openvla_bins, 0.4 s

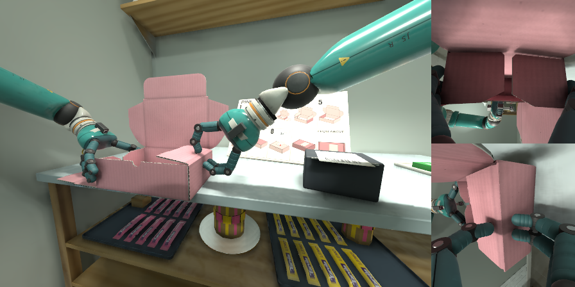R -35 36 338, -73 57 38, 60 80 -5, 23, tips 0 -21 130, 12 19 131, -12 19 131. L -239 56 390, 79 61 -10, 23 -14 96, 126, tips 0 93 133, 12 -86 139, -12 -90 137. Base. Head 14 8. Camera 946, 0 -99 -14

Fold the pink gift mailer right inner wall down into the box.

128 135 129 128 128 128 47 128 128 128 128 128 128 128 128 128 128 128 128 128 128 128 255 128 128 128 128 128 128 128 128 128 128 128 128 128 128
